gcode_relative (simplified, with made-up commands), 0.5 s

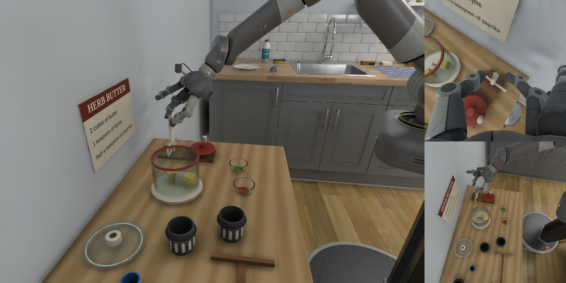R 764 302 144, 40 55 -74, 84 -55 5, 39, tips 0 -33 176, 30 124 157, 0 30 178, -30 124 157. Base. Camera 203 935 468, 48 -76 -45, -84 -54 0

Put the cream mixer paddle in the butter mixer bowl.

G91 G1 X0.0 Y0.0 Z0.0 A0.0 B0.0 C0.0 S28.3
M100 (thumb) 0.0 6.5 -0.1
M100 (middle) 0.0 -6.0 -0.1
